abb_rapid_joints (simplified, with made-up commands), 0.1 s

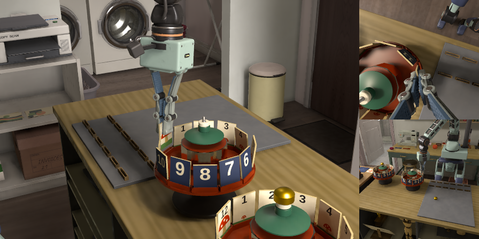R joints -1 38 -33 99 17 52 109, 468 -222 161, -11 -8 -99, -55 83 -1, 2. Torso joints 400. Base. Camera 119 -1088 582, 37 84 -40, 91 -42 -3
MoveAbsJ [-1.1,38.4,-33.0,99.0,16.7,52.2,109.3], v10, fine, tool0;
g_MoveTo 1.9;
Set_torso [399.7];
Set_base [0.0,0.0,0.0];

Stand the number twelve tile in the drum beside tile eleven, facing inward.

MoveAbsJ [-0.9,38.6,-32.9,99.3,16.9,51.7,109.1], v20, fine, tool0;
g_MoveTo 0.0;
Set_base [-0.2,-0.1,0.0];
